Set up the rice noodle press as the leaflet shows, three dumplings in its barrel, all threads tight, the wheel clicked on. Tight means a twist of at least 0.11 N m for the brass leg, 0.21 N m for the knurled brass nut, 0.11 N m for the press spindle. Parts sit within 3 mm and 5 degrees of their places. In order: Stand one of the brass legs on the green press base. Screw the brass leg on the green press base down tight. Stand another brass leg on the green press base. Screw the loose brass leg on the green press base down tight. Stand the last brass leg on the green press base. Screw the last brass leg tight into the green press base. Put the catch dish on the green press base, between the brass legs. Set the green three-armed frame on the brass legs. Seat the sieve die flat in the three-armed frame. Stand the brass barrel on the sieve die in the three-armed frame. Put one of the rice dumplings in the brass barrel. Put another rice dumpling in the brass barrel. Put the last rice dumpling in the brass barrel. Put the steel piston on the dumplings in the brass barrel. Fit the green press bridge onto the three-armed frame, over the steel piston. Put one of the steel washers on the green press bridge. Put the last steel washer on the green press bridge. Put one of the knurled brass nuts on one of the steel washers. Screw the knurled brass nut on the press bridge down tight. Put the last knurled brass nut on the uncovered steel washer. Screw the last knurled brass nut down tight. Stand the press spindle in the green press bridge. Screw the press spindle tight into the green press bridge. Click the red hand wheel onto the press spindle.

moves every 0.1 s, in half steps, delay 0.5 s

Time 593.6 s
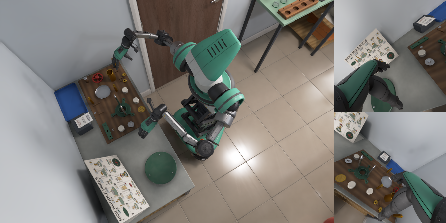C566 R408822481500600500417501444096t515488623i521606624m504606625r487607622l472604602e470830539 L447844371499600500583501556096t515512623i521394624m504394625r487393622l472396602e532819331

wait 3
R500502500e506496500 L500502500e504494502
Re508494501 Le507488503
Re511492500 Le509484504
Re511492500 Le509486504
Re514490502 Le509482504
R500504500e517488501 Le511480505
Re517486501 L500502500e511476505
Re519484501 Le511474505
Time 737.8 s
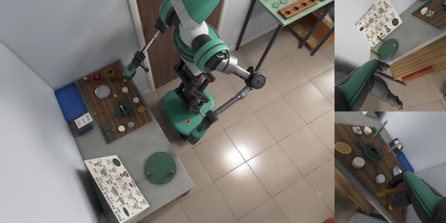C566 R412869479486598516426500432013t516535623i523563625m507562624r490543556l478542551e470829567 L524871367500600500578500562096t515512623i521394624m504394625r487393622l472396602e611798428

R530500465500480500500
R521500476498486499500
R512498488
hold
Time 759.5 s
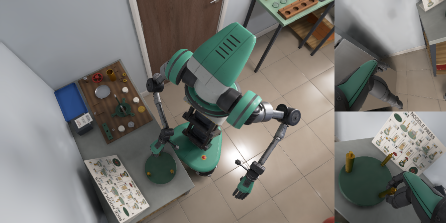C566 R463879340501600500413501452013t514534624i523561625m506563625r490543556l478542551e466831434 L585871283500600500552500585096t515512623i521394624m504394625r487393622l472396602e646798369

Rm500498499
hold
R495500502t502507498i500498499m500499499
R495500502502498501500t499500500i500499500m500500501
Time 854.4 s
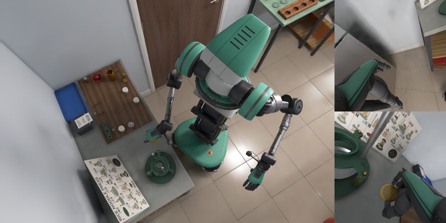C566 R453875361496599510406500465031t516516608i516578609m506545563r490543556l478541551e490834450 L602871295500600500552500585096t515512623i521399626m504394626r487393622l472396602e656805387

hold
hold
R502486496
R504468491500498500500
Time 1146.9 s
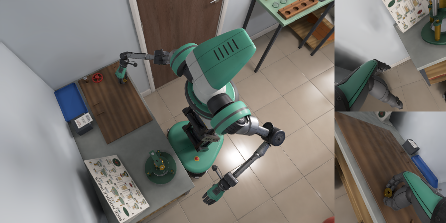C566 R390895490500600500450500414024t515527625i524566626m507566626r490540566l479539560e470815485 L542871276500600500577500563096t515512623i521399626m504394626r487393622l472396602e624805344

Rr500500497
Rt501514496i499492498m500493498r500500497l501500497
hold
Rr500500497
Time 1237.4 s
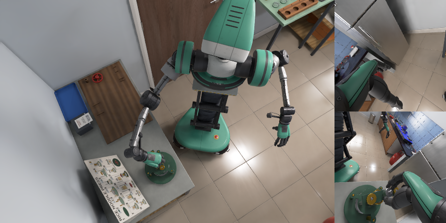C566 R465826318500600500599500485023t514527625i524565626m506565626r490540566l479539560e456795398 L655871361500600500502500600096t515512623i521399626m504394626r487393622l472396602e655805468

R502498501498608499500r500500497e499530545
R503500499500608500500l500500498
R503500499500606500500r500501497l500500498
R503500499500606500500
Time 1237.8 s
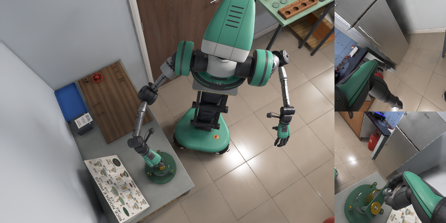C566 R465826318499600501564501423021t515529624i524565626m506565625r490540563l479539557e450805413 L655871361500600500502500600096t515512623i521399626m504394626r487393622l472396602e655805468

R501500498500608500500t503515496r500501497l500501498
R501500498501608503500
R501498498501600503500t502511497i499494498m500495498
R501498498501562503500t500504499i500498499m500499499r500500501
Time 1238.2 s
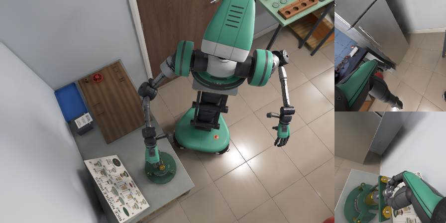C566 R465826319500600500489500401021t515529624i524564626m506564625r490540560l479540554e452811419 L655871361500600500502500600096t515512623i521399626m504394626r487393622l472396602e655805467

R501498498502512501500t499500500i500501500m500501500l500499501
R500498500503454499500t501499500i500502500m500502500
R500498500503412499500t501499500i500503500m500502500
R499498502503394499500t500499500i500503500m500503500
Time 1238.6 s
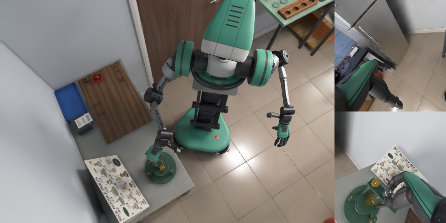C566 R465826319500600499421500438021t515529624i524564626m506564625r490541557l478541552e462814409 L655871361500600500502500600096t515512623i521399626m504394626r487393622l472396602e655805468

R499498502503390499500t500496499i500506500m500505500r500500501l500500501
R498498499501390498500t500496500m500504500r500500503l501500502
R498498499501392498500t500497500i499503500r500500504
R498498499499392497500r500500504
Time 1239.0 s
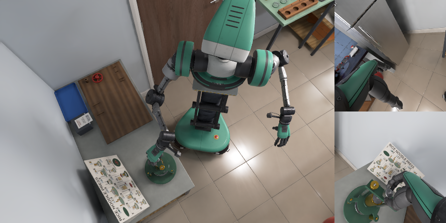C566 R465826318500600500439500421025t515526625i525566625m506566625r490541559l478540553e459814413 L655871360500600500502500600096t515512623i521399626m504394626r487393622l472396602e655805467

R497502501499390497500t501500500r500501503l500500502
R499502502502390496500r500500502
R500502500502390496500i500499500r500500502
R501502498501390498500l500500502
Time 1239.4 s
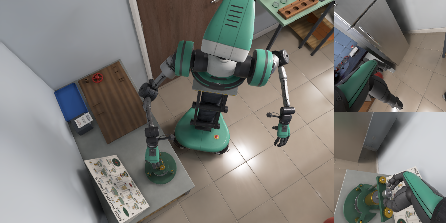C566 R465826318499600501516501401034t514522624i524571625m506571625r490541561l479540555e450809419 L655871361500600500502500600096t515512623i521399626m504394626r487393622l472396602e655805468

R503500499501398498500t500503500i500497500m500497500r500499502l500500503
R502498501501438498500t500509500i500492500m500491500
R502498501500482500500t500502500i500499500m500499500
R499500502500504500500t500507499i500497499m500497499r500500499l501500499
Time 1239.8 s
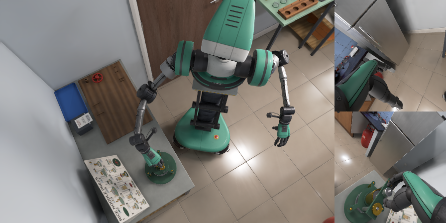C566 R465826319499600500583501445034t515522624i524571625m506571625r490541564l479540557e451801408 L655871361500600500502500600096t515512623i521399626m504394626r487393622l472396602e655805468

R498498504500516500500t501511497i499495499m500496498r500500497l501500497
R499500502500550500500t501515496i499492498m500493497
R501500498500586500500r500500497l500500497
R500500500500604500500i499493498m499493498r500500497
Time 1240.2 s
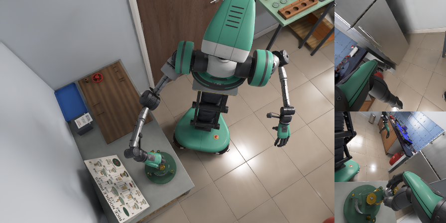C566 R465826318500600500599500490024t515527625i524566626m506566626r490540566l478539559e456793397 L655871360500600500502500600096t515512623i521399626m504394626r487393622l472396602e655805467

R500500500500608500500l500500498
R500500500498606499500r500500497l501501498
R501500498497606501500m500494498r500500497l501501498e497528544
R501500498500606500500
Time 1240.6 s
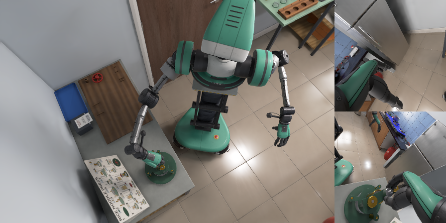C566 R465827318500600500589500455021t515529624i524565625m507565624r491540563l479540556e452800405 L655871360500600500502500600096t515512623i521399626m504394626r487393622l472396602e655805468

R501500498500606500500r499501498l500500498
R501500498499608502500
R501500498499608502500
R501500498500608500500r500501499l500501499
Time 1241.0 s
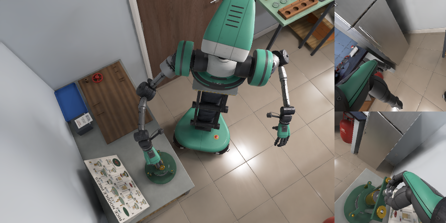C566 R465827319499600500529500404021t515529624i524565625m506565625r491540560l479540554e449807419 L655871361500600500502500600096t515512623i521399626m504394626r487393622l472396602e655805468

R499500497502600501500
R501498498501564503500
R500498500t502514496r500501499
R498498499502504501500
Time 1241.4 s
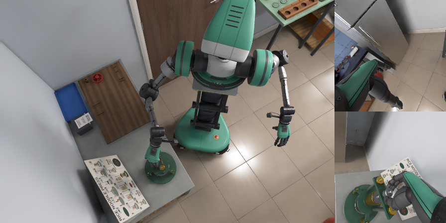C566 R465827319500600499451500413021t515529624i524565625m506565625r490540558l479540552e455812416 L655871361500600500502500600096t515512623i521399626m504394626r487393622l472396602e655805468

hold
Rr500501499
Rt502511497i499496499m500496498
R500498500503498499500t501504499i500498499m500498499
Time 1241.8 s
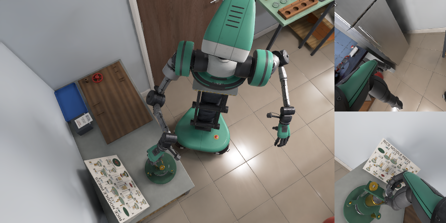C566 R465827318500600499416499446021t514529624i523564625m506565625r490541557l478541551e463813408 L655871360500600500502500600096t515512623i521399626m504394626r487393622l472396602e655805467

R500498500503490499500t500499500i500501500m500501500r500499500
R498498499503454499500t500499500i500501500m500501500
R500498500503416499500t500498500i500502500m500502500
R499498502500396500500t500498500i500503500m500503500
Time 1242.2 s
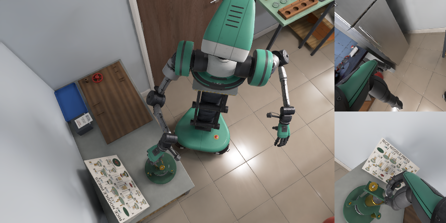C566 R465827318500600499415499447021t514528624i523564625m506565625r490542556l478542551e463813407 L655871361500600500502500600096t515512623i521399626m504394626r487393622l472396602e655805468

R498498504501390498500t499497500i500503500m500504500
R497498501501388498500
R498498499499388497500t500498500i500502500r500499502l500499501
R498498499499390497500m500501500r500499506l500498505
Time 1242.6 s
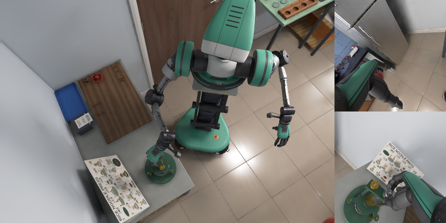C566 R465826318500600501437500422025t515526624i523566625m506566625r490541556l478542551e458813412 L655871360500600500502500600096t515512623i521399626m504394626r487393622l472396602e655805467

R498500499501390498500i500502500r500499505
R500502500502390496500l500499503
R500502500502390496500r500500502l500500502
R500500500501390498500r500500502
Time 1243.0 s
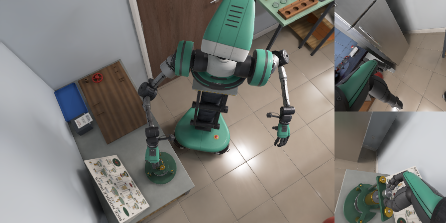C566 R465826319499600501516501401031t514523624i523569625m506570625r490541557l478541551e449808419 L655871361500600500502500600096t515512623i521399626m504394626r487393622l472396602e655805468

R502500501501396498500t501502500i500499500m500498500r500500504l501500504
R502498501501432498500t501508500i500494500m500493500
R502498501t501505500m500495500
R499500502500502500500t500505499i500499500m500499500l500500499
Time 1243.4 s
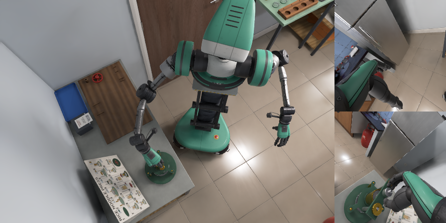C566 R465827319499600500583501445033t514523624i523571625m506570625r490540562l478539556e451801408 L655871361500600500502500600096t515512623i521399626m504394626r487393622l472396602e655805468

R499500502500514500500t500509498i500498500m500498499r500500497l500500497
R500500500500548500500t501514496i499496499m500495498
R500500500500586500500t502512497l501500497
R500500500500604500500t502513497i499494499m500493498r500500497
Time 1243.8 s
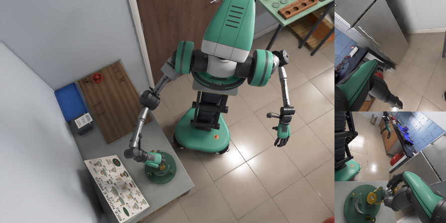C566 R465827318500600500600500493024t515527624i524567625m506566625r491540566l479539560e456792396 L655871360500600500502500600096t515512623i521399626m504394626r487393622l472396602e655805468

R500500500500606500500t502512497i499493498l501501498
R502498501498608499500r500500497l500500498
R503500499497608501500r499500497l500500498
R503500499500608500500e504524526
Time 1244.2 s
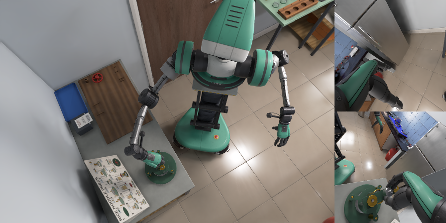C566 R465827318500600500591501458021t515530624i523567625m506566625r491540563l479539557e452799405 L654871360500600500502500600096t515512623i521399626m504394626r487393622l472396602e655805467

R503500499500608500500r500501497l500501498
R501500498500608500500
R502500496499608502500
R502500496501608503500r499501499l500501499
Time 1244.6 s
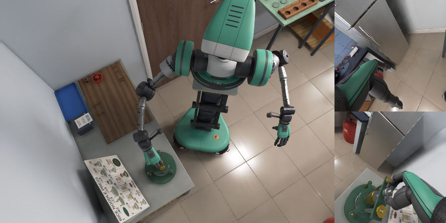C566 R465827319499600500532501405021t515530624i523566625m506565625r491540560l479540554e447806420 L655871361500600500502500600096t515512623i521399626m504394626r487393622l472396602e655805468

R501500498501604503500t501511497i500496499m500495498
R501498498501566503500t501504499i500499499m500498499r500501500
R499498497502518501500t501500500i500501500m500501500r501499500l500499501
R498498499502462501500t501499500i500502500m500501500
